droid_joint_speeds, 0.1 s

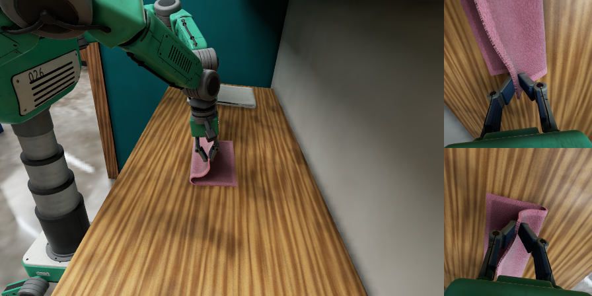R joints 124 7 40 90 124 48 -35, 566 -103 86, 15 1 -99, -99 -5 -15, 4. L joints 106 21 68 92 -84 -70 -19, 557 108 86, 15 1 -99, -99 -4 -15, 3. Torso joints 352. Base. Camera 573 -703 506, 4 84 -54, 100 1 10

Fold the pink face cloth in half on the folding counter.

[-0.29, -0.11, -0.04, -0.42, -0.14, -0.09, -0.08, 1.00, -0.12, -0.13, -0.13, -0.37, -0.14, 0.21, -0.13, 0.99, 0.000, 0.000, 0.000, 0.00]
